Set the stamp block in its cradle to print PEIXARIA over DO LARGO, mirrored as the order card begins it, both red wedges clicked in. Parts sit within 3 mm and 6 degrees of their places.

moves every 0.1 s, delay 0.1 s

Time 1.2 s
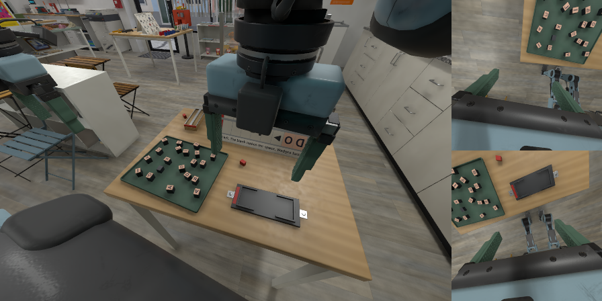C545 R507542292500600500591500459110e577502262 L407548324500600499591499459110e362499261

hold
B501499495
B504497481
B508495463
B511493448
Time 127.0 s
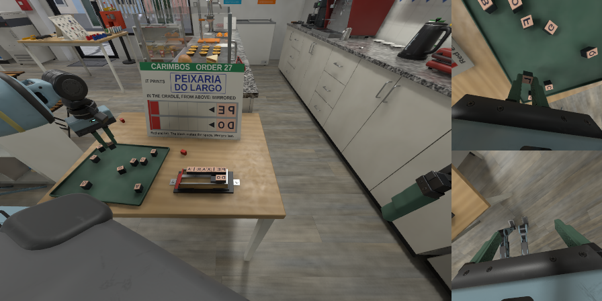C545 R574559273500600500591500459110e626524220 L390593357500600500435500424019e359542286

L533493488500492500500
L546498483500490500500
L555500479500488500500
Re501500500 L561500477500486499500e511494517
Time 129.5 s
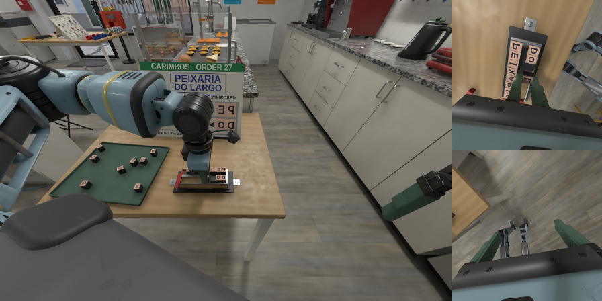C545 R574559273500600500591500459110e626524220 L480596323500600500500500400019e405529324

L500502501
L500504501
L501505500
L502505499e502507502
L502505500e502507502
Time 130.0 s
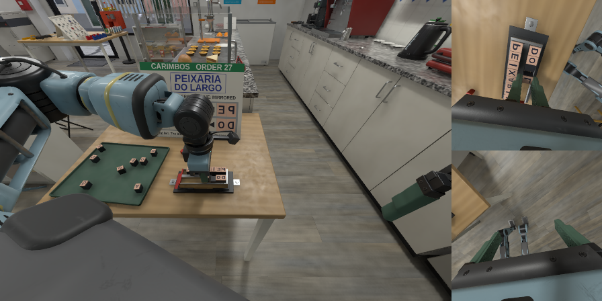C545 R574559273500600500591500459110e626524220 L481598323500600500500500400019e405531325

L501505500e501503500
L501505500
hold
hold
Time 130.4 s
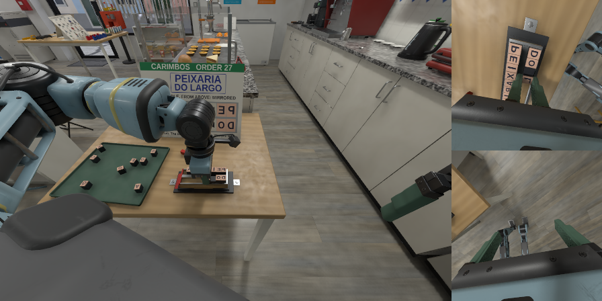C545 R574559273500600500591500459110e626524220 L481600323500600500500500400019e406532325

hold
L500501500500500500510
L500501500500500500503
L500499502
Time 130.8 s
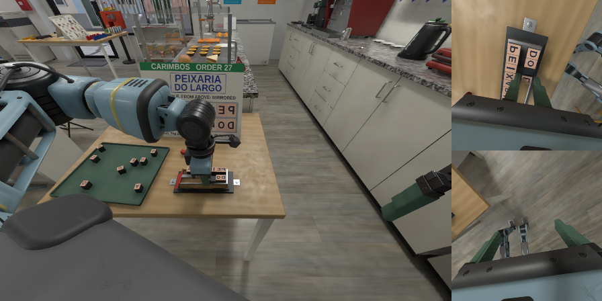C545 R574559273500600500591500459110e626524220 L481600323500600500500500400022e406532325

L500496501
L500490500
L500485500
L499486500500498500500
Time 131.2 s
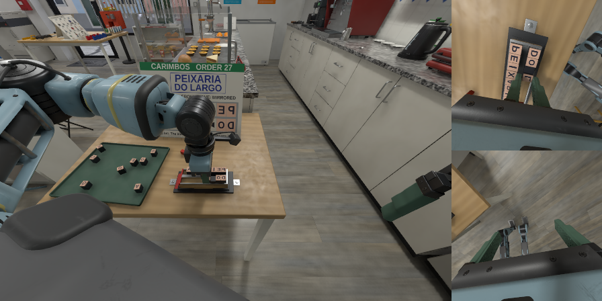C545 R574559273500600500591500459110e626524220 L481596323500600500500500400022e405530325

L497492500500495500500
L492497499500487500500
L485500498500476500500e487503495
L480500498500466500508e479503492
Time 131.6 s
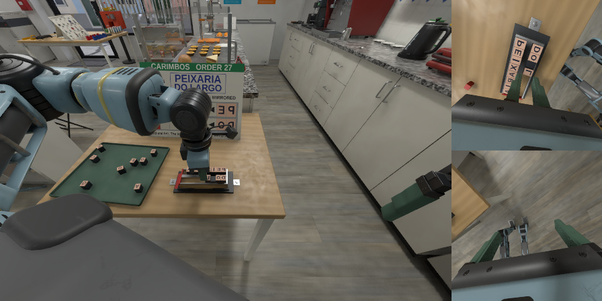C545 R574559273500600500591500459110e626524220 L479594323500600500514500401022e403528324

L476500499500459500500e475501489
L474500498500455500500e475504488
L474499498500454500500
L474500498500454499500
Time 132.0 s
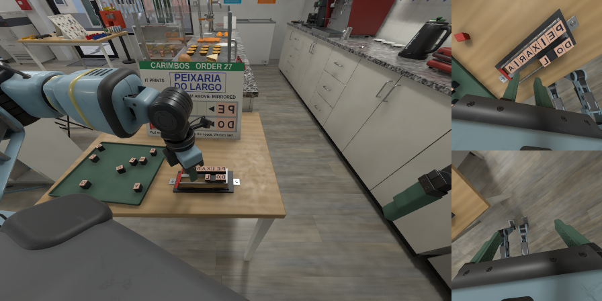C545 R574558273500600500591500459110e626525220 L469593322500600500568500427030e394530320

L473502498499454499500
L474500498500454500500e474505483
L474500498500454500500e477509483
L474500498500454500500
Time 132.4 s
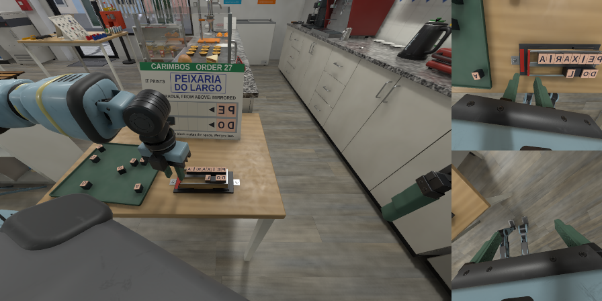C545 R574559273500600500591500459110e626524220 L456594321500600500600500495030e380532311

L474500498500454500500
L473500498500454500500
L473500498500454500500
L474500498500453500500
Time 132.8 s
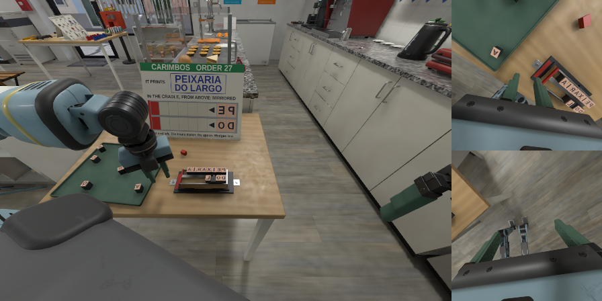C545 R574559273500600500591500459110e626524220 L444594320500600500581500559030e370535302

L474500498500453499500
L474500498500454499500
L474500498500455500500
L477500498499460500500
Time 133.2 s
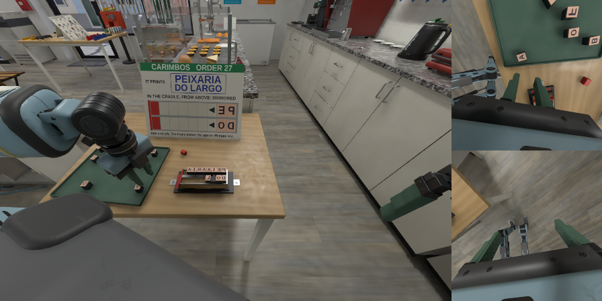C545 R574559273500600500591500459110e626524220 L435594319501600500533499594030e364539293

L482500498500468500500
L487503499500478500500
L493508500500488500500
L498510500
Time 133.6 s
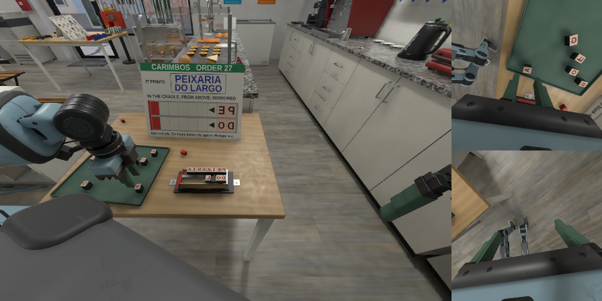C545 R574559273500600500591500459110e626524220 L427596319501600500491500600030e358543285

L500509500
L500506500500500500500
hold
hold
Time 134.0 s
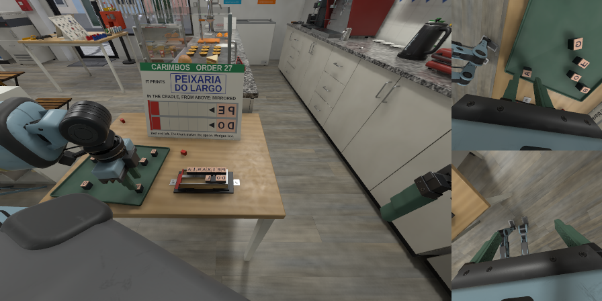C545 R574559273500600500591500459110e626524220 L427599318500600500490500599030e358543285

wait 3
L500505500
L501511500
L501514500
L500515500
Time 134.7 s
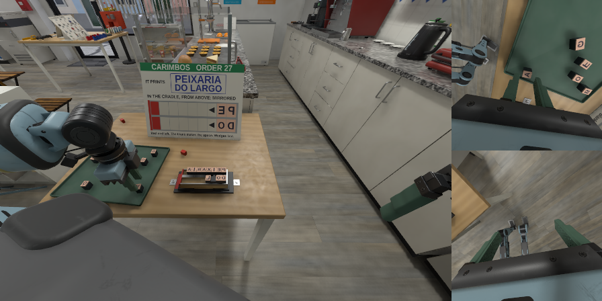C545 R574559273500600500591500459110e626524220 L428602318500600500490500599030e358543285

L500512500
L500508500
L500504501
L500502500500500500483
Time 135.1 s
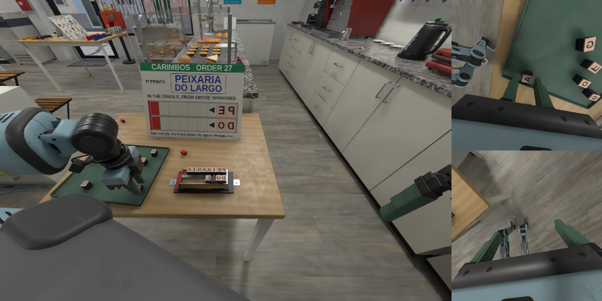C545 R574559273500600500591500459110e626524220 L428606319500600500490500599030e359544285

hold
hold
L500500500
hold
L500497500500500500493
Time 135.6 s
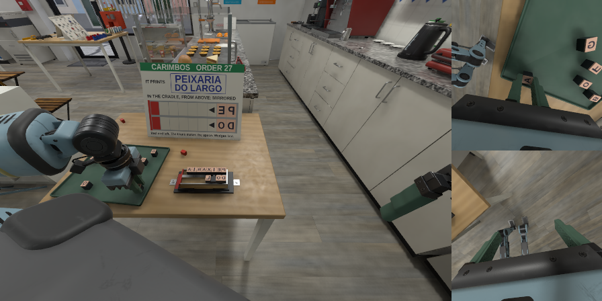C545 R574559273500600500591500459110e626524220 L428606319500600500490500599019e359544285

L500493500500500500504
L500485500
L500477500
L500471500500501501500
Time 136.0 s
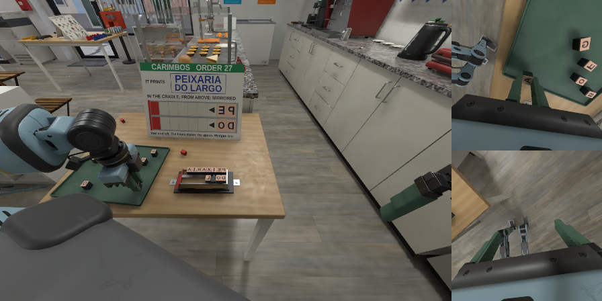C545 R574559273500600500591500459110e626524220 L428602319501600500490500599019e358543285

L501471500500503501500
L506479501500511500500
L511488501500520500500
L516495501500531500500
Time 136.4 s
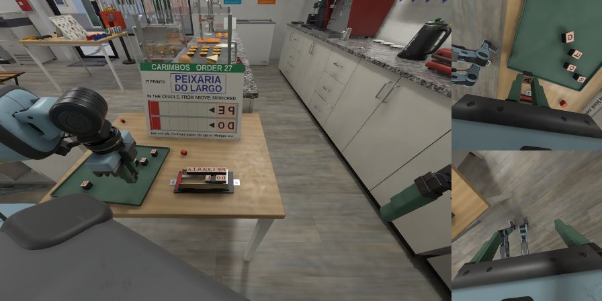C545 R574559273500600500591500459110e626524220 L429591319500600500501500600019e359542286

L521499502500540500500e512492522
L523500502500545501500e515492524
L524500502500546501500e517492525
L525499503500546500500
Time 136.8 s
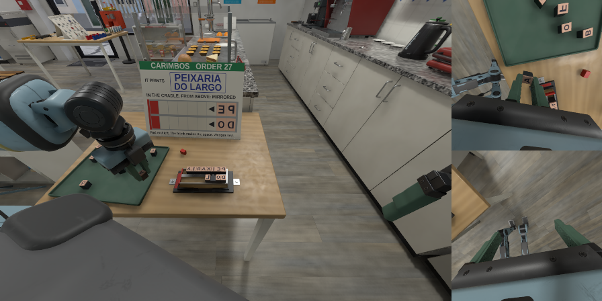C545 R574558273500600500591500459110e626524220 L439589319500600500564500577019e366536297

L524501502499546500500
L524501502500546500500
L524500502500546500500
L524499502500547500500e520494519
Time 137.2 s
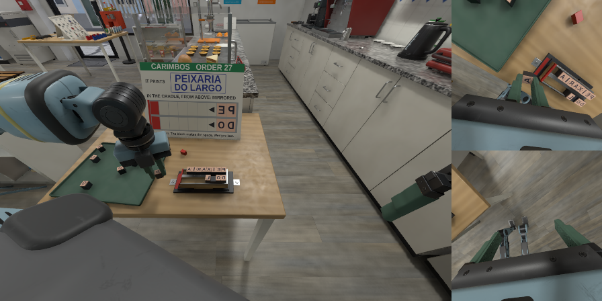C545 R574559273500600500591500459110e626524220 L449590320500600500596500528019e372533304

L524500502500547500500e520496518
L524501502500546500500e523496518
L524500502500546500500e523496517
L524499503500547500500
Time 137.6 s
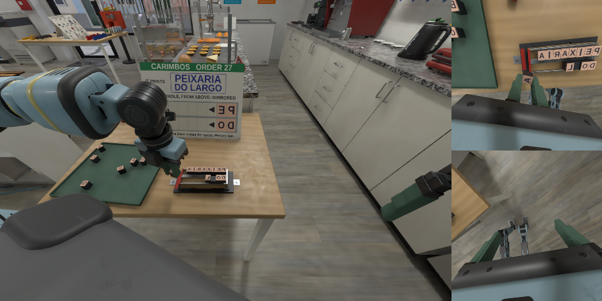C545 R574559273500600500591500459110e626524220 L460591322500600500588500453019e384531314

L524500502500547500500
L524500502501546500500e524498514
L523500502501545500500
L521500502500541500500
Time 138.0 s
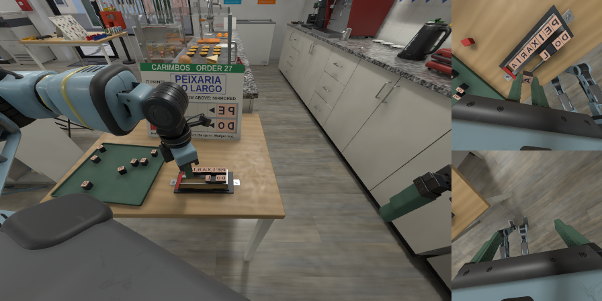C545 R574560273500600500591500459110e626525220 L469591323500600500546500411019e392530319

L518500502500535500500
L512502501500524500500
L506505501500514500500e506504503
L502510500500506500500e503507502
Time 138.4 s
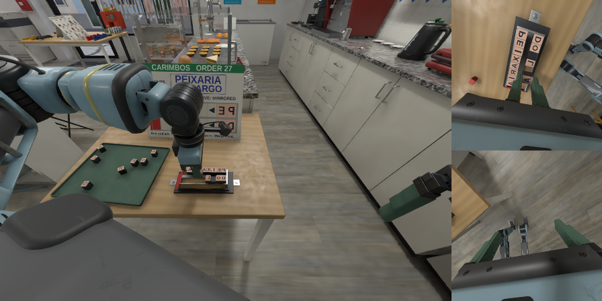C545 R574559273500600500591500459110e626524220 L476591323500600500503500400019e399528322

L501514500e501507502
L501512500e501506502
L500509500
hold
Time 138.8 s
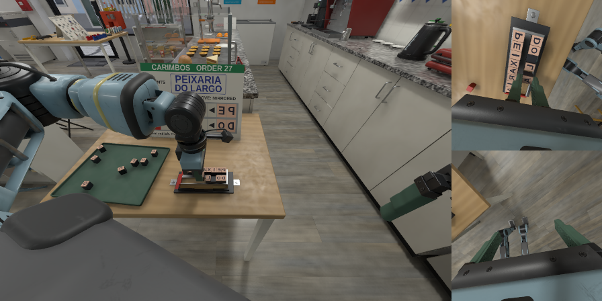C545 R574560273500600500591500459110e626525220 L476597323500600500500500400019e400532323

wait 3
L500500500
hold
hold
L500501500
L501504500
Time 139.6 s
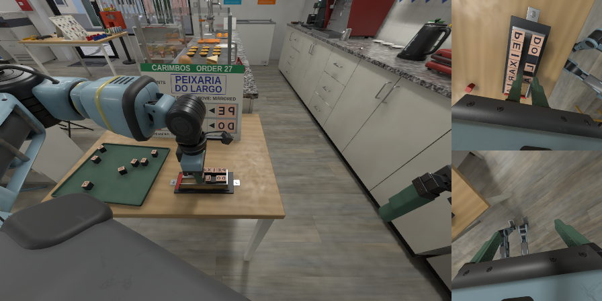C545 R574560273500600500591500459110e626525220 L476598323500600500500500400019e400532323

L502506500
L502505500
L502505500
L501505500
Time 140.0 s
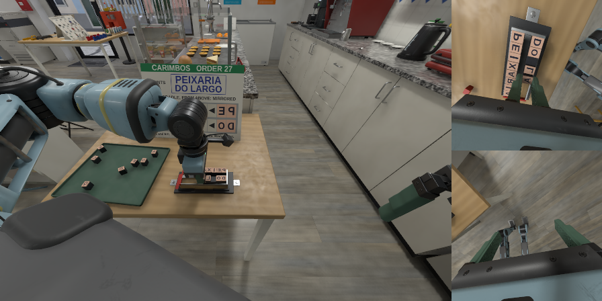C545 R574560273500600500591500459110e626525220 L477600323500600500500500400019e401533324

L501505500
hold
hold
L500501500500500500510
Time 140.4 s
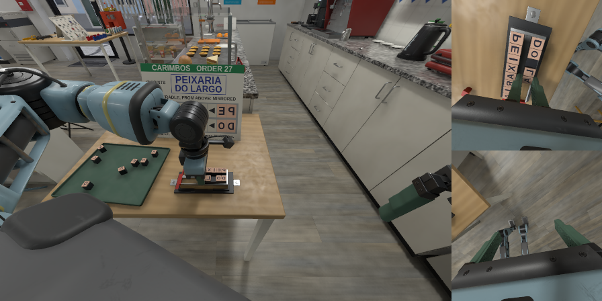C545 R574560273500600500591500459110e626525220 L477601323500600500500500400019e402533324

L500501500500501500503
hold
L500498501500500500500
L500494500
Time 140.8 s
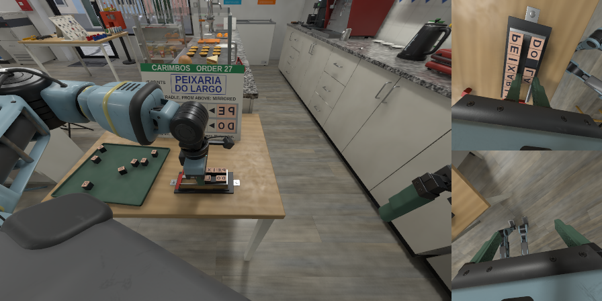C545 R574560273500600500591500459110e626525220 L477601323500600500499500400022e402533324

L500488500
L500484500
L497487501
L493493503500501500500
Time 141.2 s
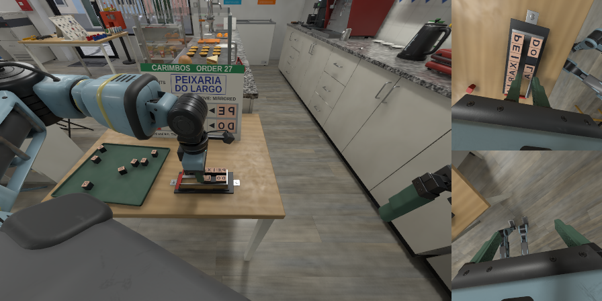C545 R574560273500600500591500459110e626525220 L477596324500600500500500400022e401531323

L483498506500503500500e484505493
L471500511500505500508
L456501517500507500500
L445500521500509500500
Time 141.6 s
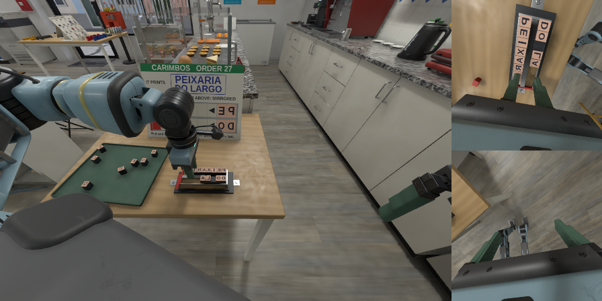C545 R574560273500600500591500459110e626525220 L465595328500600500492500400030e389532318

L440499523500511500500
L437500524500511501500e457513465
L436500525500511501500
L436500525500511501500
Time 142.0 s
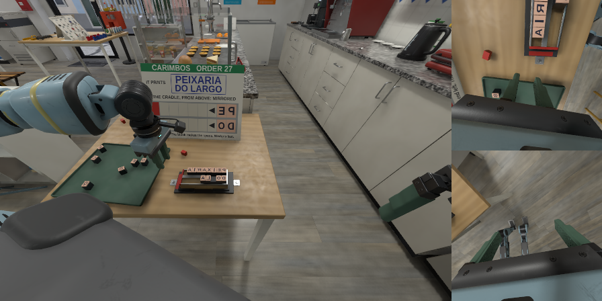C545 R574560273500600500591500459110e626525220 L438595338500600500477500403030e371537302

L437500524501511500500
L436500524501512500500
L436500524500512501500
L436500525500511501500
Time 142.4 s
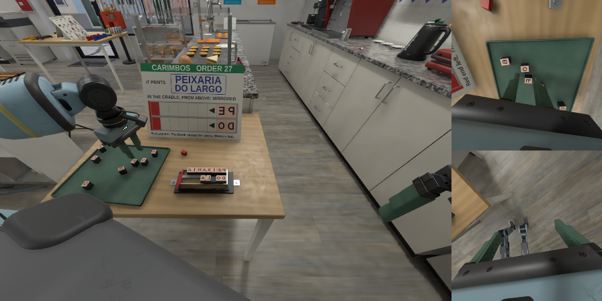C545 R574560273500600500591500459110e626525220 L414595347501600500463500407030e363540292

L436500526501511501500
L437500525501511501500
L441500523500511501500
L445499522500510501500
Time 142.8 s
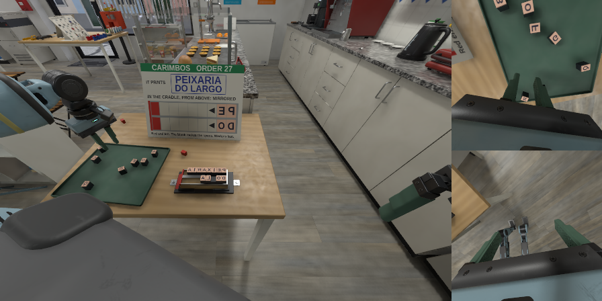C545 R574560273500600500591500459110e626525220 L384595358501600500447500415030e359542286

L457500518501508501500
L470501513501506501500
L484505508
L493509504
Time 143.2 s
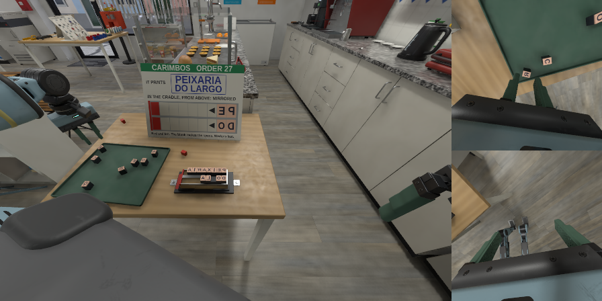C545 R574560273500600500591500459110e626525220 L370596364500600500440500420030e360542288

L498509502500501500500
L500507501
L501504500500500500500
hold
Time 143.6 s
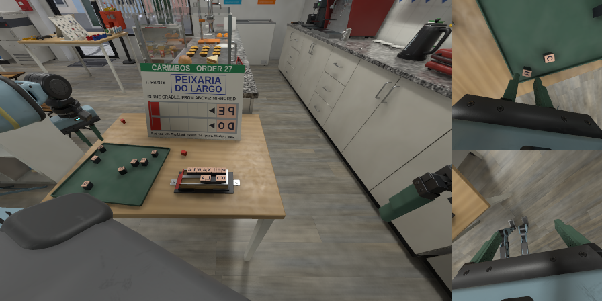C545 R574560273500600500591500459110e626525220 L369599364500600500439500421030e360542288

hold
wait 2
L499505501
L499511501500499500500
L499515500
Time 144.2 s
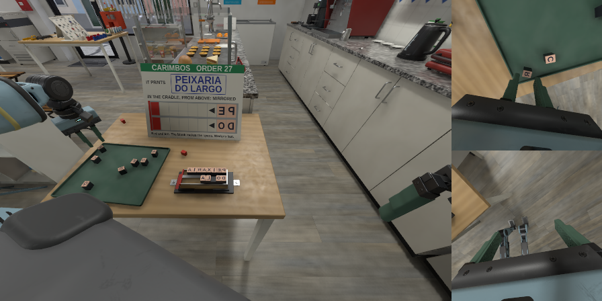C545 R574560273500600500591500459110e626525220 L369601364500600500439500420030e360542288

L500515500
L500512500
L500508500
L500504500
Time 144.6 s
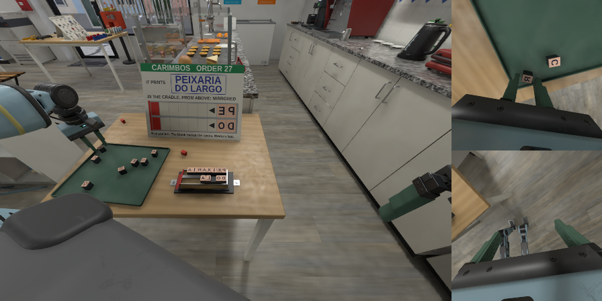C545 R574560273500600500591500459110e626525220 L369606364500600500440500420030e360542288

L500502500500500500483
hold
hold
hold
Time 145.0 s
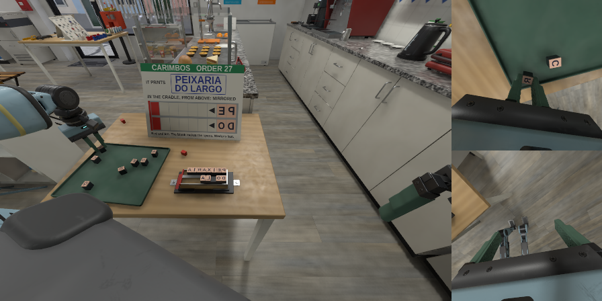C545 R574560273500600500591500459110e626525220 L369607364500600500440500420019e360542289

L500499500
L500497500500500500493
L500494500500500500504
L500486500
L500478500
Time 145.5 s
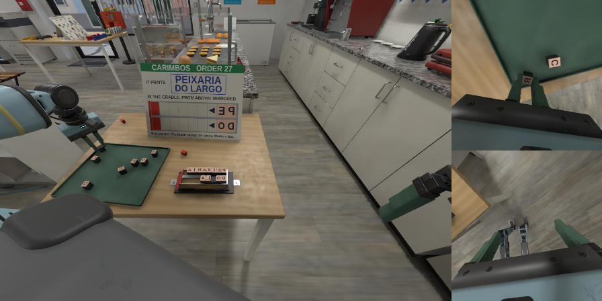C545 R574560273500600500591500459110e626525220 L369605364500600500440500420019e360542288

L501472500
L502472499
L509477496500499500500
L517485493500497500500
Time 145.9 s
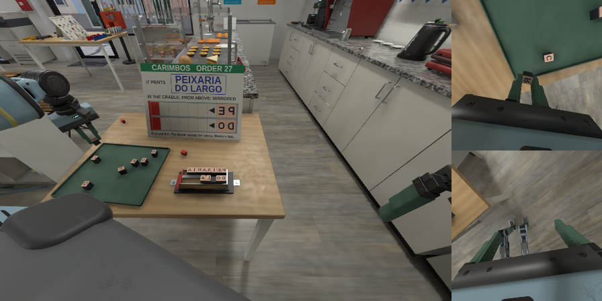C545 R574560273500600500591500459110e626525220 L369595364500600500440500420019e360541288

L531493488500494500500
L544498483500492500500
L554500478500490500500
L560500475500489499500
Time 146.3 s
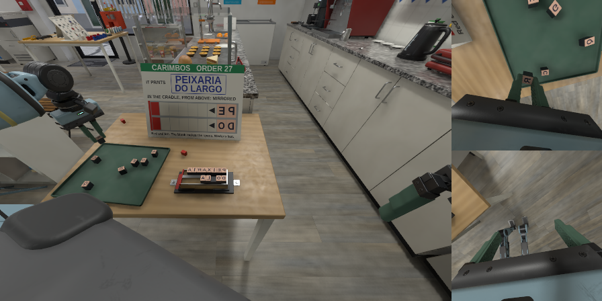C545 R574560273500600500591500459110e626525220 L385591358499600500448500415019e359542286

L563501474499489499500
L564501474499489499500
L564501475499489499500
L564500475500489499500
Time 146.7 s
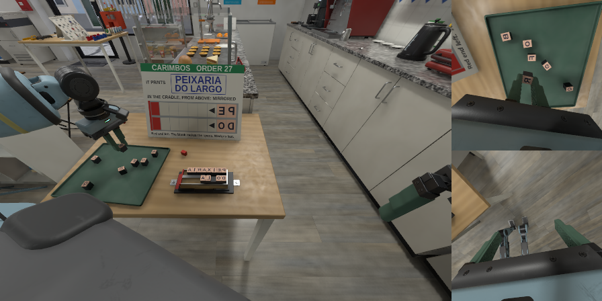C545 R574560273500600500591500459110e626525220 L408591349500600500461500408019e360540289

L565500475500489499500e519487528
L565501474499488499500e524488532
L564501474499488499500e531487535
L564500475499489499500
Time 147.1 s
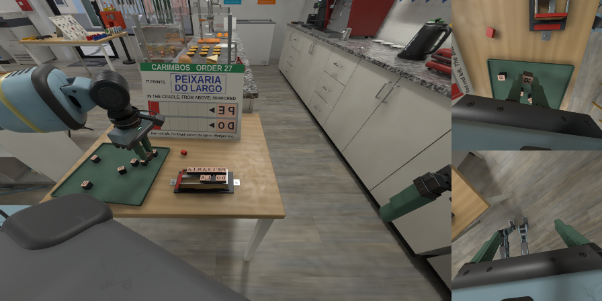C545 R574560273500600500591500459110e626524220 L438591337500600500479500402019e372533304

L562501476500489499500
L559501477500490499500
L549500480499492499500e540489526
L537500485499494500500
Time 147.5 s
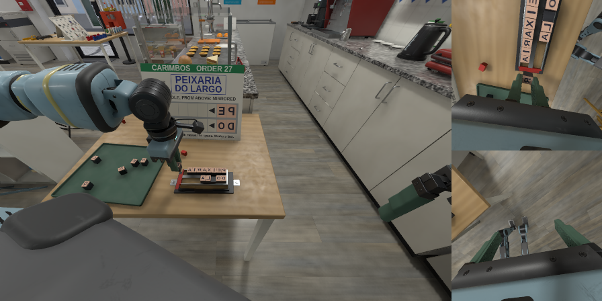C545 R574560273500600500591500459110e626525220 L461591328500600501493501400019e386527315

L522503491500496500500
L511506496500498499500
L504511499
L501514500
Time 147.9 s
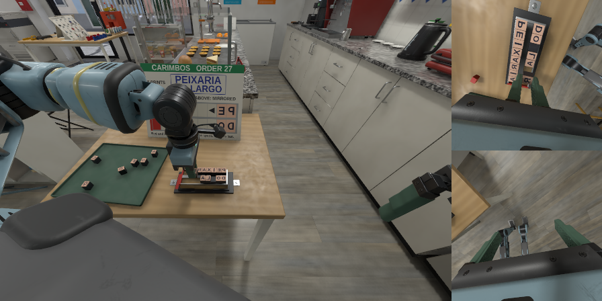C545 R574560273500600500591500459110e626525220 L472593323500600500499500400019e396526321

L500512500
L500508500
hold
hold
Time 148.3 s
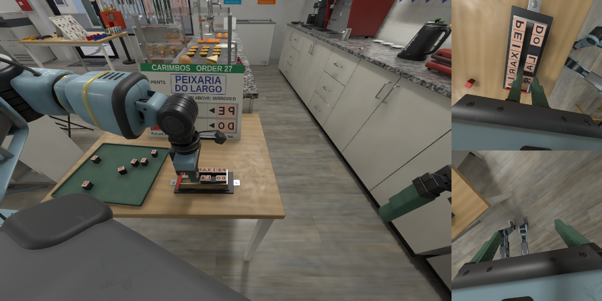C545 R574560273500600500591500459110e626525220 L472597323500600500499500400019e397527321

L500500500
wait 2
L500501500
L501504500
L502505500
L502505500
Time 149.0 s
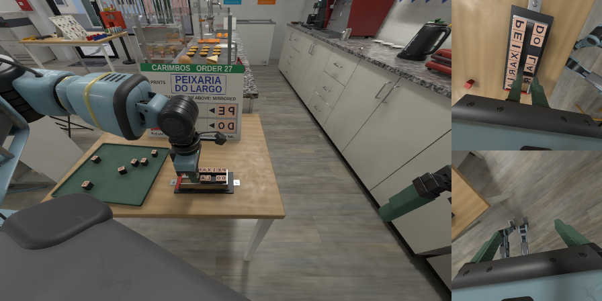C545 R574560273500600500591500459110e626525220 L472598323500600500499500400019e397528321

L502505500
L502505500
L501505500
hold
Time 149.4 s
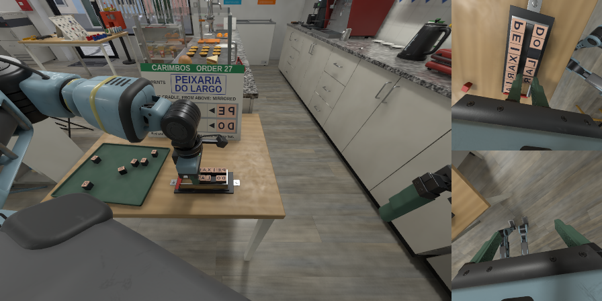C545 R574560273500600500591500459110e626525220 L473601323500600500499500400019e398528322

L500501500
L500500500
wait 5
L500500500500500500510
L500500501500500500503
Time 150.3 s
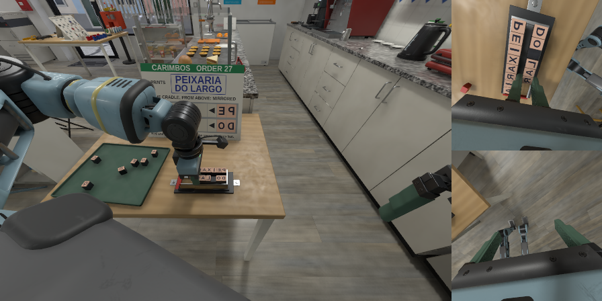C545 R574560273500600500591500459110e626525220 L473601323500600500499500400025e398528322

L500499501
L500496502
L500491500
L500485500
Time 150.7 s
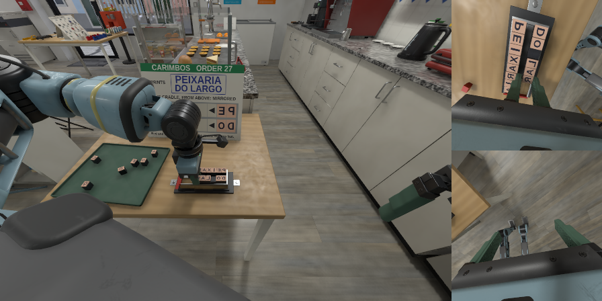C545 R574560273500600500591500459110e626525220 L473599323500600500499500400022e398527322

L498486500500498500500
L494492501500495500500
L486497503500488500500
L474499505500478500500
